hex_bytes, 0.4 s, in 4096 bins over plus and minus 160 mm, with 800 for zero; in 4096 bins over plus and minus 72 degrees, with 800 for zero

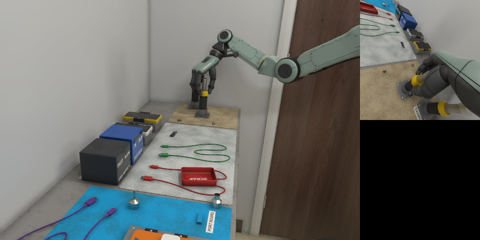R 123 339 1315, 2 100 -1, -89 1 -46, 34, tips 20 27 149, 31 80 150, 8 81 151, -13 48 79. Camera 461, 1 35 94, 100 -4 0

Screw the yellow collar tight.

8048048037F6807A0AD9481389D7E78037F87F87FC7CE7F18008057E1
